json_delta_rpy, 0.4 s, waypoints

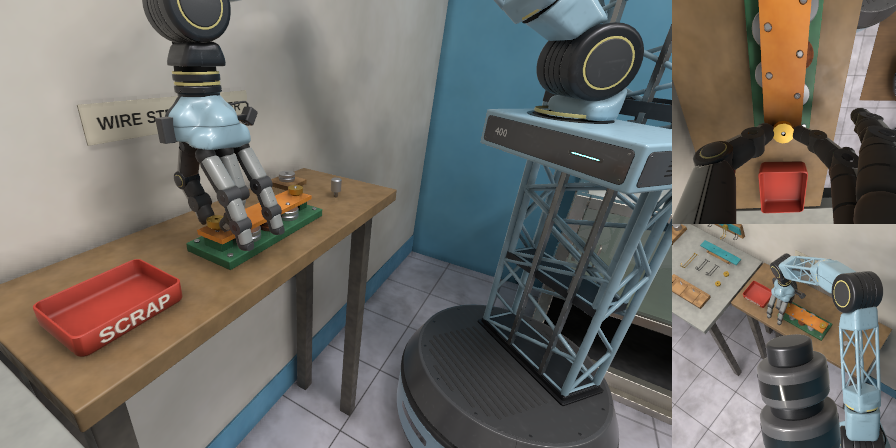R 788 49 71, -2 3 -100, -61 79 4, 23, tips 0 -25 175, 30 96 176, 0 21 178, -30 94 176. Camera 785 585 307, -31 -85 -43, -95 32 4

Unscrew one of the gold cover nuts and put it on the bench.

{"arm": {"position": {"x": -0.5, "y": 0.2, "z": 1.5}, "rotation": {"roll": 0.1, "pitch": 0.0, "yaw": 44.1}, "grip": 0.06, "thumb": {"thumb_x": 0.0, "thumb_y": 12.6, "thumb_z": -4.5}, "index": {"index_x": 0.0, "index_y": -0.1, "index_z": 0.1}, "middle": {"middle_x": 0.0, "middle_y": -18.2, "middle_z": -7.0}, "ring": {"ring_x": 0.0, "ring_y": 0.0, "ring_z": -0.1}}}
